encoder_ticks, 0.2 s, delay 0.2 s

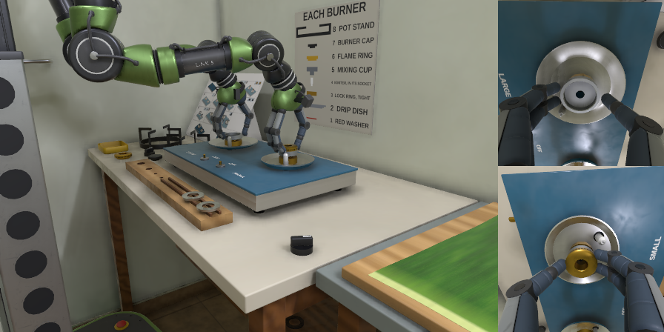R joints 32 -10 107 17 -61 153, 421 -396 928, 0 0 -100, -99 14 0, 39, tips 0 -29 145, 12 27 146, -12 27 146. L joints -46 13 80 -23 -59 -144, 471 -131 923, 0 1 -100, 96 -27 0, 60, tips 0 39 145, 12 -38 147, -12 -38 147. Torso joints 782. Base. Camera -264 -991 1131, 65 71 -27, 73 -69 -3
2407,1934,3265,2246,1360,3785,39,0,-29,145,12,27,146,-12,27,146,1524,2193,2961,1791,1374,414,60,0,39,145,12,-38,147,-12,-38,147,782,0,0,2048

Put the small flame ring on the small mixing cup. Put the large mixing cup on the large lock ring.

2407,1932,3280,2244,1347,3789,44,0,-32,145,12,30,146,-12,30,146,1538,2111,3111,1796,1308,400,62,0,40,145,12,-38,147,-12,-38,147,782,0,0,2048
